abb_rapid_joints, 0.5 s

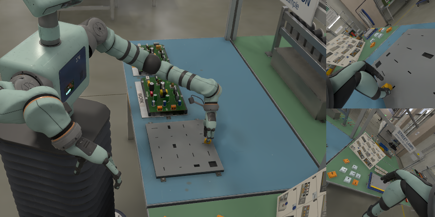R joints 54 131 -42 118 133 -62 32, 366 -435 422, 0 0 -100, 100 0 0, 81, tips 13 -10 103, 18 89 104, 3 90 105. L joints 42 37 -30 64 103 -78 -32, 541 222 37, -6 -3 -100, -43 90 0, 13, tips 12 -21 105, 13 -58 105, 6 -37 62. Torso joints 311. Base. Camera 635 -942 1040, -19 78 -60, 96 27 4
T_ROB_R: MoveAbsJ [54.1,131.2,-41.8,118.1,132.8,-62.0,32.3], vmax, fine, tool0;
T_ROB_R: g_MoveTo 80.6;
T_ROB_R: Set_thumb [12.6,-10.3,103.3];
T_ROB_R: Set_index [17.8,89.0,104.3];
T_ROB_R: Set_middle [3.4,89.6,105.3];
T_ROB_L: MoveAbsJ [41.6,37.0,-29.8,64.2,102.8,-78.3,-31.5], vmax, fine, tool0;
T_ROB_L: g_MoveTo 13.3;
T_ROB_L: Set_thumb [12.3,-21.3,104.8];
T_ROB_L: Set_index [12.7,-57.7,105.3];
T_ROB_L: Set_middle [5.7,-36.7,62.3];
Set_torso [311.1];
Set_base [0.0,0.0,0.0];

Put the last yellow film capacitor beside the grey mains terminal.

T_ROB_R: MoveAbsJ [54.1,131.3,-41.9,118.2,132.8,-62.0,32.2], vmax, fine, tool0;
T_ROB_L: MoveAbsJ [42.1,34.4,-29.8,58.2,103.4,-77.9,-35.5], vmax, fine, tool0;
T_ROB_L: Set_thumb [12.5,-21.3,104.9];
T_ROB_L: Set_index [13.3,-57.9,105.1];
T_ROB_L: Set_middle [5.7,-36.8,61.5];
